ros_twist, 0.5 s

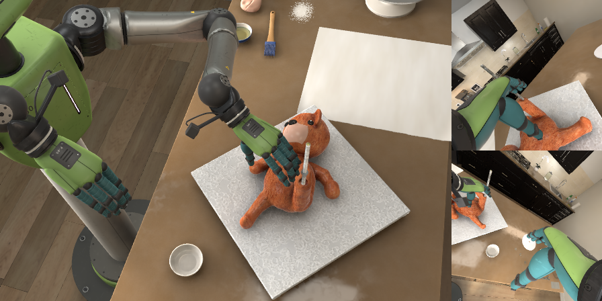R 444 -129 421, 0 0 -100, 100 8 0, 96, tips 15 -12 123, 21 106 124, 4 106 125, -13 107 122, -28 104 102. L 640 153 228, 34 -5 -94, -93 16 -34, 96, tips 15 12 123, 21 -106 124, 4 -106 126, -13 -106 122, -28 -104 102. Camera 917 -314 1183, -35 41 -84, 83 55 -8

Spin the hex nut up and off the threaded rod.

right_twist: {linear: {x: 0.000, y: 0.000, z: 0.000}, angular: {x: 0.00, y: 0.00, z: 0.00}}
right_gripper: {position: 0.096}
right_thumb: {thumb_x: 0.000, thumb_y: 0.000, thumb_z: 0.000}
right_index: {index_x: 0.000, index_y: 0.000, index_z: 0.000}
right_middle: {middle_x: 0.000, middle_y: 0.000, middle_z: 0.000}
right_ring: {ring_x: 0.000, ring_y: 0.000, ring_z: 0.000}
right_little: {little_x: 0.000, little_y: 0.000, little_z: 0.000}
left_twist: {linear: {x: 0.020, y: 0.064, z: 0.002}, angular: {x: 0.00, y: 0.00, z: 0.00}}
left_gripper: {position: 0.096}
left_thumb: {thumb_x: 0.000, thumb_y: 0.000, thumb_z: 0.000}
left_index: {index_x: 0.000, index_y: 0.000, index_z: 0.000}
left_middle: {middle_x: 0.000, middle_y: 0.000, middle_z: 0.000}
left_ring: {ring_x: 0.000, ring_y: 0.000, ring_z: 0.000}
left_little: {little_x: 0.000, little_y: 0.000, little_z: 0.000}
